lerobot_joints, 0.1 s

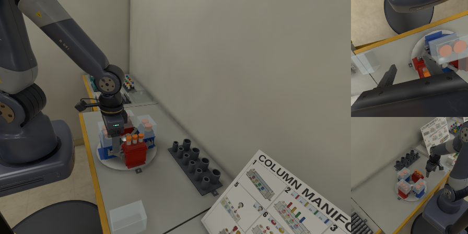R joints 24 13 124 1 43 -24, 296 -103 966, 0 1 -100, 3 100 1, 75. Torso joints 540. Base. Camera 195 -583 1363, 50 70 -50, 85 -50 15
{"j1.pos": 24.4, "j2.pos": 13.0, "j3.pos": 124.3, "j4.pos": 1.1, "j5.pos": 42.9, "j6.pos": -23.8, "grip.pos": 68, "t1.pos": 539.9, "forward.pos": 0.0, "left.pos": 0.0, "turn_left.pos": 0.0}

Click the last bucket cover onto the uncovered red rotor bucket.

{"j1.pos": 34.1, "j2.pos": 19.2, "j3.pos": 121.3, "j4.pos": 0.3, "j5.pos": 39.8, "j6.pos": -32.4, "grip.pos": 68, "t1.pos": 539.9, "forward.pos": 0.0, "left.pos": 0.1, "turn_left.pos": 0.0}
